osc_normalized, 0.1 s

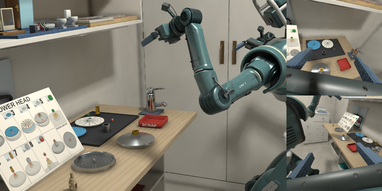R 291 -182 321, 13 96 -24, 94 -5 33, 110. L 402 435 446, 88 -17 -44, -17 -98 3, 110. Base. Camera -475 1595 606, 61 -75 -25, -78 -63 -4

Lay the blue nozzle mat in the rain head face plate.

[0.000, 0.000, 0.000, 0.000, 0.000, 0.000, -1.00, 0.000, 0.000, 0.000, 0.000, 0.000, 0.000, -1.00, 0.071, 0.088, 0.044]
